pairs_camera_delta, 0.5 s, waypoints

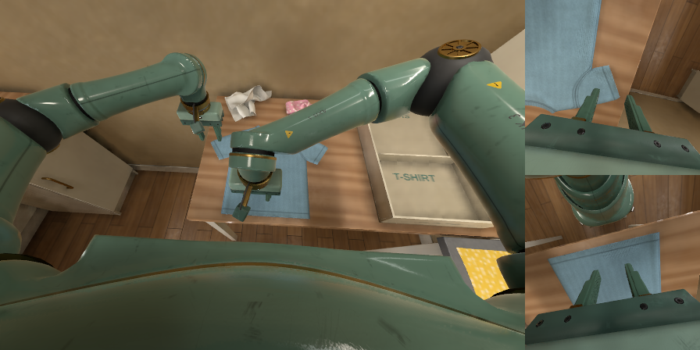R -13 57 476, 1 45 89, -100 -6 4, 44. L -168 -125 567, 0 45 89, -100 -5 2, 46. Base. Head 3 64. Camera 533, 0 -44 -90

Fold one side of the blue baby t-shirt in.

R: position x=-94 y=+26 z=+28 rotation rx=-0.1 ry=-0.1 rz=+0.1 grip=-16 | L: position x=-2 y=-13 z=+46 rotation rx=+0.4 ry=+0.0 rz=+0.1 grip=-14 | base forward=+0 left=+0 turn_left=+0.0
